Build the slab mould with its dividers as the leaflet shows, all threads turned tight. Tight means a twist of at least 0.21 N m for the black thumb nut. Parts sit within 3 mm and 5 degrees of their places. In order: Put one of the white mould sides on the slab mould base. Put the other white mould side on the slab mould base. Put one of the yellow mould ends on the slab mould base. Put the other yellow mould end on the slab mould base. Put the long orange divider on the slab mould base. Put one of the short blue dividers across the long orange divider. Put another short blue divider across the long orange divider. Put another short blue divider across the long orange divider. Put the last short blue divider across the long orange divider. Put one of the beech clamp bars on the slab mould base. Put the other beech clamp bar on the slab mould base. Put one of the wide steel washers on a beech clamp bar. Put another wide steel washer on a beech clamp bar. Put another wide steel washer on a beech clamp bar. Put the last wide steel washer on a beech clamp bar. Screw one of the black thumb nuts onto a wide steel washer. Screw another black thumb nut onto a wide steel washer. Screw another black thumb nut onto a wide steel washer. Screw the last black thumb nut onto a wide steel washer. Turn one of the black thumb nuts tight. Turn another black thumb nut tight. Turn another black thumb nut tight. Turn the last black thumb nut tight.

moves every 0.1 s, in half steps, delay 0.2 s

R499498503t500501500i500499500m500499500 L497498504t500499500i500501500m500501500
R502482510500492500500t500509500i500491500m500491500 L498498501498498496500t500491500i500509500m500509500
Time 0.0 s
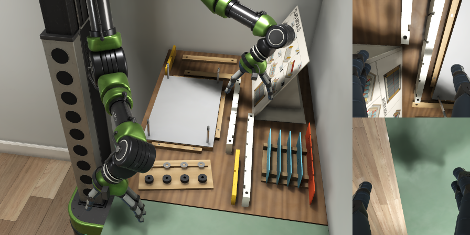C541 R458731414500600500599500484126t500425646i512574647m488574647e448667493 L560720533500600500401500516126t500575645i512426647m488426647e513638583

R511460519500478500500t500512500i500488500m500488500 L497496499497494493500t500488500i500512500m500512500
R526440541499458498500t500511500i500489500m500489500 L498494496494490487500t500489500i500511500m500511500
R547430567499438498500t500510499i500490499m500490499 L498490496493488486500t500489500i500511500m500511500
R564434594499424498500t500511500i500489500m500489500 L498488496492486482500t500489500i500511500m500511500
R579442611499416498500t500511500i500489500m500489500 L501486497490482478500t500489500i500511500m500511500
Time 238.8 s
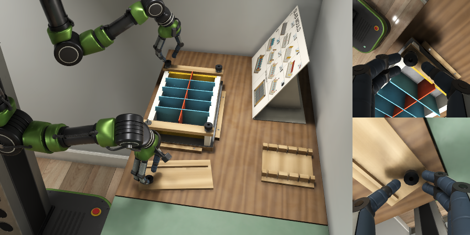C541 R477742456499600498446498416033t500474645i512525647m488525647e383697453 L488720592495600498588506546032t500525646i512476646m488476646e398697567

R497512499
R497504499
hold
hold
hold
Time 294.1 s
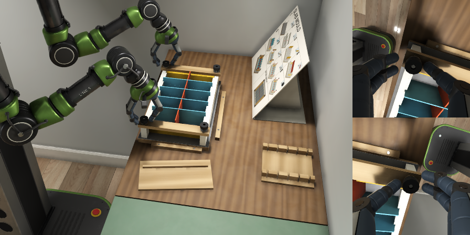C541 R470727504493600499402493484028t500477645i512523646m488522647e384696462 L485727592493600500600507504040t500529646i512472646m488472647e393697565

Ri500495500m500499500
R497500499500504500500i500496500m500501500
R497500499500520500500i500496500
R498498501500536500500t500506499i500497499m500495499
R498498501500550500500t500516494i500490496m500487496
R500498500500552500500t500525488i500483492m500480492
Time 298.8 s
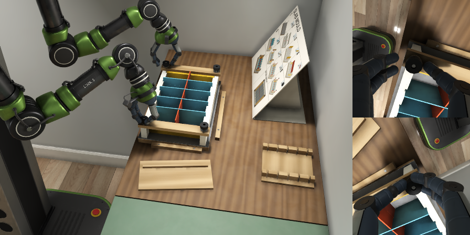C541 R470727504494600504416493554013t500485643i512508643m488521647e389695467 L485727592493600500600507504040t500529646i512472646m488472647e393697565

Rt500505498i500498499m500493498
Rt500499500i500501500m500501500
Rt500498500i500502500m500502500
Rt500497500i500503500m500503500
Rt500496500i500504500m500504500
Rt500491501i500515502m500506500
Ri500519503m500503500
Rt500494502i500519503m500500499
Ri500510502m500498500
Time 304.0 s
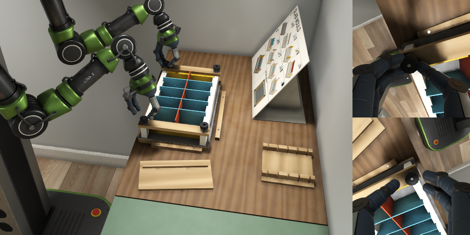C541 R470720504494600504414493551036t500473645i512527647m488526647e390694468 L486727591493600504580508441016t500516645i512481646m488485646e399697568

R499500503
hold
Lt500483493i500515495m500509496
Lt500484493
Lt500492497i500508498m500504498
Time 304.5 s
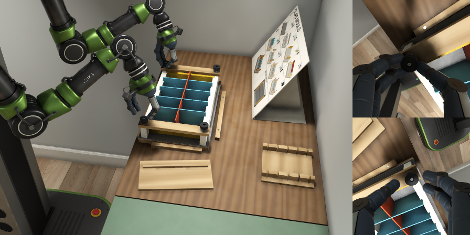C541 R470720504494600504414493551036t500473645i512527647m488526647e390694468 L485727591495600505568507427014t500516645i512480647m488488646e401696569

L510496511502502499500t500499500i500501500m500501500
Lt500501500i500499500m500499500
Lt500503500i500497500m500497500
Lt500504500i500497500m500496500
Lt500507500i500494500m500490500
Li500496499m500487500
L508496512t500505500i500499499m500486501
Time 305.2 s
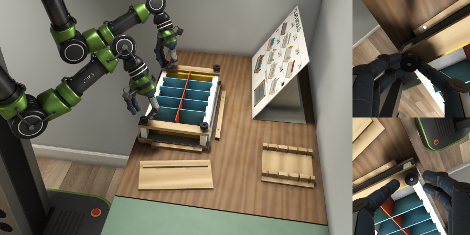C541 R470720504494600504414493551036t500473645i512527647m488526647e390694468 L485727591494600505568508427021t500520645i512477647m488486646e401696569

Lm500490500
Li500502500m500498500
L494496496500486500500m500502500
L490492494500460500500
L491494495500436500500
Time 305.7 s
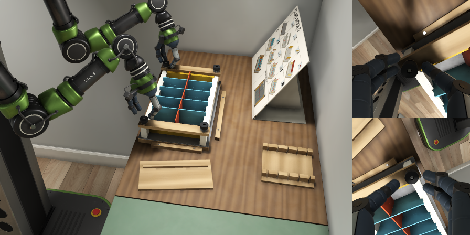C541 R470720505494600504414493551036t500473645i512527647m488526647e390694468 L487727593495600505568507427035t500525645i512475646m488472646e402696570

L494496496502420499500
L497496499501430497500
L499498498501454497500
hold
hold
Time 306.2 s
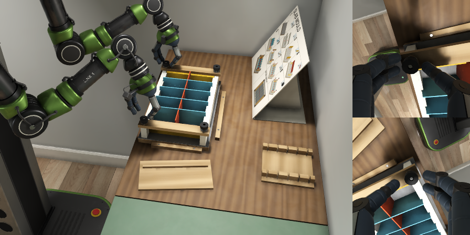C541 R470720504494600504414493551036t500473645i512527647m488526647e390694468 L486727592493600503592508461033t500526645i512476646m488475646e397697567

hold
hold
L497498499500500500500
hold
L496498497
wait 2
Lt500493500i500508500m500507500
L496500497t500498500i500502500m500501500
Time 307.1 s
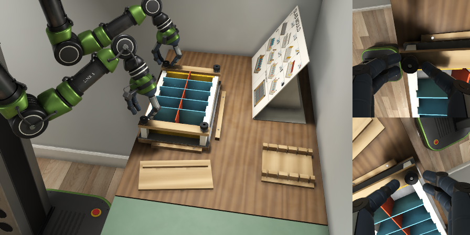C541 R470720504494600504414493551036t500473645i512527647m488526647e390694468 L486726592493600503594507466033t500526645i512476646m488475646e397697567

L496502497t500490497i500508498m500508498
Lt500496500i500505500m500504500
Lt500497501m500503501
L499498498500504500500t500504502i500498501m500502502
L499498498500518500500m500504501
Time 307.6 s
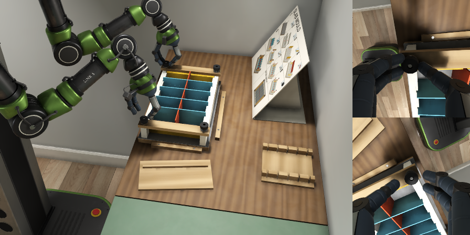C541 R470720504494600504414493551036t500473645i512527647m488526647e390694468 L486727592494600503594507466020t500519644i512481646m488481646e396697567

L500500500500536500500t500495498i500505498m500503498
L500498500500550500500t500483493i500514495m500511495
L501498502500552500500t500474488i500521492m500518492
L503496501500540500500t500474488i500521492m500519492
L501496502t500476488i500521491
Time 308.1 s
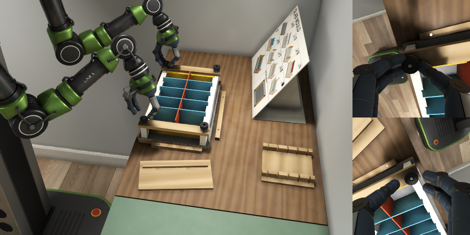C541 R470720504494600504414493551036t500473645i512527647m488526647e390694468 L486727592494600504586507450018t500518644i512483646m488484646e398697567

Li500522491
hold
hold
L502496504499530498500
L504496503499552498500
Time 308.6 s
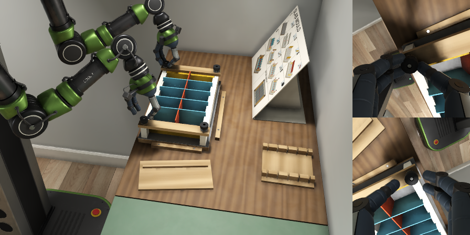C541 R470720504494600504414493551036t500473645i512527647m488526647e390694468 L486727591494600504579508439017t500517644i512482646m488484646e399697568

L504496503501552497500
L506496504501534497500
Lt500477489i500524489m500516493
hold
hold
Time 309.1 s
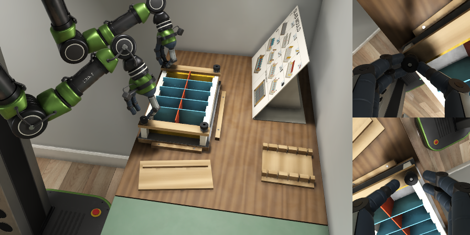C541 R469720504494600504414493551036t500473645i512527647m488526647e390694468 L485727591495600506563507422015t500516643i512481647m488486645e401696569

hold
R501500502500486500500t500501500i500499500m500498500 Lt500488496i500513496m500508497
R502502504500472500500t500506499i500495499m500495499 L507496506t500501500i500501500m500501500
R502504504500458500500t500502500i500498500m500498500 L504496505502496499500t500502500i500499500m500499500
R501506506500450500500t500506499i500495499m500495499 L502494504502492499500t500503500i500498500m500498500
R500508504500444500500t500498500i500501500m500502500 L500486500t500503500i500497500m500498500
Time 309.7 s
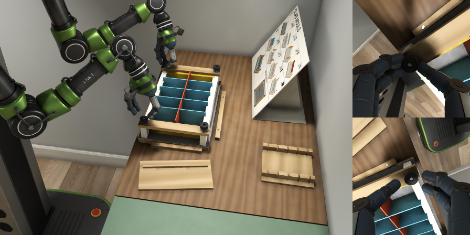C541 R470720504493600503409493540030t500476645i512524646m488523646e390695467 L486727591495600506562507422019t500518644i512480647m488484646e402696570

R500506504502438499500m500502500 L497474499499494498500t500506501i500494500m500493500
R498506505502436499500t500497501i500502501 L497458499t500508501i500495500m500492500
R498506505502436499500 L496452497t500505501m500492500
R499506503501440497500 L496460497t500503501m500496500
R499508503501446497500
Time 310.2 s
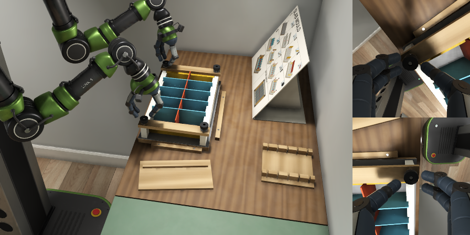C541 R470722506492600500400492500033t500474645i512525647m488524646e387695465 L486722592496600505565507424034t500526645i512474647m488475646e403696570

R501520502502462499500
R498530501
R497528499500492500500
hold
hold
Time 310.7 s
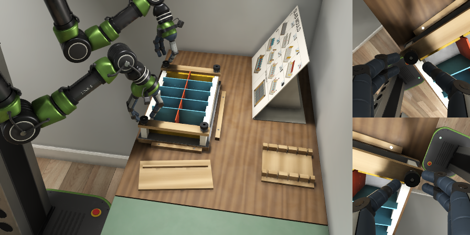C541 R471725506493600499403493475033t500474646i512525647m488524646e386696463 L486719592496600505565507424036t500527646i512474647m488474646e404696570

hold
hold
R499502498t500504500i500495500m500496500
R499504498t500505500i500494500m500490500
Rt500505500m500494500
R498502496500502500500t500505500i500494500m500495500
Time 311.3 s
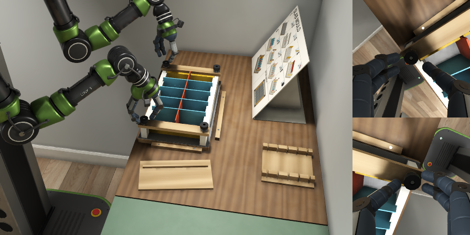C541 R471727506493600498403493475027t500477646i512522647m488521647e385696463 L486719592496600505565507424036t500527646i512474647m488474646e404696570

Rt500505500i500499500m500501500
R499500498500504500500t500501500i500498500m500499500
R499500498500522500500t500510496i500491497m500491497
R497500499500542500500t500518491i500483493m500483494
R498500501500558500500t500523489i500480492m500480492
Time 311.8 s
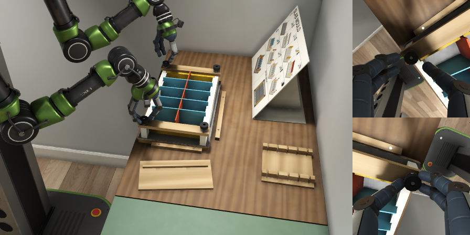C541 R471727506493600499403493478020t500481645i512519647m488518647e385696463 L486719592496600505565507424036t500527646i512474647m488474646e404696570

R500498500500562500500t500521490
R498498501500548500500t500522489i500481492m500480491 L497498499
Rt500523489i500480492m500480492
hold
hold
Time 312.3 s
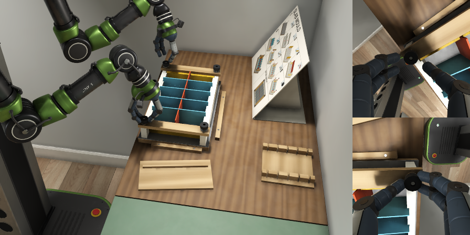C541 R471727506493600501401492510017t500483644i512518646m488516646e386696464 L486719592496600505565507424036t500527646i512474647m488474646e404696570

hold
hold
R498498501500526500500
R499498503500550500500
R499496503502550499500
hold
